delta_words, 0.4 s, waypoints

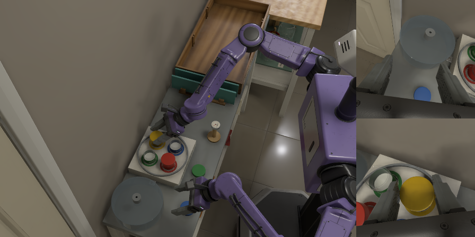R -99 1299 837, -74 65 -15, -20 0 98, 54. L -12 1207 523, -73 68 8, 10 0 99, 73. Camera 1395, -1 82 58, 100 1 0

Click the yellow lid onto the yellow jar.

R left 1 down 1 tipright 1 open 11 L left 2 tipaway 0
